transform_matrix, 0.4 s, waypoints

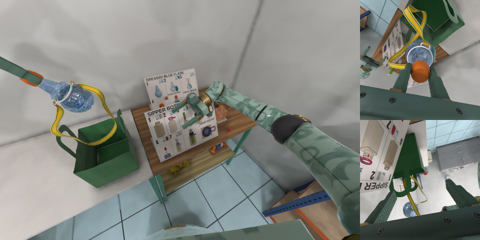R 507 -51 1088, -29 86 -41, -95 -32 0, 100. L 470 346 1317, 32 -36 -87, 65 75 -7, 35. Base. Camera 121 -9 1461, 70 -8 -71, -12 -99 0
right matrix: 0.137 -0.946 -0.294 0.507 -0.390 -0.324 0.862 -0.051 -0.911 -0.004 -0.413 1.088; gripper: 0.100
left matrix: -0.685 0.655 0.320 0.470 0.549 0.752 -0.363 0.346 -0.479 -0.073 -0.875 1.317; gripper: 0.035
base: 0.000 0.000 0.000

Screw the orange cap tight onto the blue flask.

right matrix: 0.137 -0.946 -0.294 0.507 -0.389 -0.324 0.862 -0.051 -0.911 -0.004 -0.413 1.088
left matrix: -0.684 0.655 0.321 0.470 0.549 0.752 -0.364 0.346 -0.480 -0.073 -0.874 1.317; gripper: 0.025
